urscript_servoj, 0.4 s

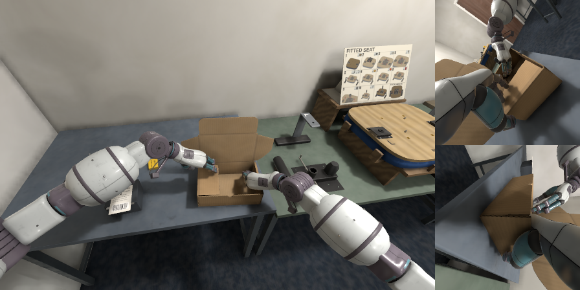R joints 34 40 -42 103 49 -33 -73, 687 -120 29, 76 -1 -65, -2 100 -3, 3, tips 20 47 153, 29 70 151, 6 71 153. L joints 46 45 -45 104 72 -51 -60, 665 130 96, 41 -6 -91, -3 100 -8, 62, tips 21 -25 153, 37 -127 152, 9 -89 154. Torso joints 536. Base. Head 5 44. Camera 150 6 737, 72 6 -69, 9 -100 0
servoj([0.5867, 0.6988, -0.7414, 1.7967, 0.8607, -0.5707, -1.2681]) # right
rq_move(248) # right
set_thumb([0.020, 0.047, 0.153]) # right
set_index([0.029, 0.070, 0.151]) # right
set_middle([0.006, 0.071, 0.153]) # right
servoj([0.8000, 0.7845, -0.7901, 1.8138, 1.2630, -0.8904, -1.0496]) # left
rq_move(121) # left
set_thumb([0.021, -0.025, 0.153]) # left
set_index([0.037, -0.127, 0.152]) # left
set_middle([0.009, -0.089, 0.154]) # left
set_torso([0.536])
set_base([0.000, 0.000, 0.0000])
set_head([0.0859, 0.7681])

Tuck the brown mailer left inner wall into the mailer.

servoj([0.5779, 0.6947, -0.7460, 1.7842, 0.8569, -0.5411, -1.2829]) # right
rq_move(255) # right
set_thumb([0.026, 0.081, 0.138]) # right
set_index([0.030, 0.059, 0.147]) # right
set_middle([0.006, 0.062, 0.149]) # right
servoj([0.7960, 0.7822, -0.7958, 1.8087, 1.2489, -0.8905, -1.0438]) # left
rq_move(164) # left
set_index([0.033, -0.083, 0.153]) # left
set_middle([0.009, -0.091, 0.154]) # left
set_torso([0.537])
set_base([0.000, 0.000, 0.0007])
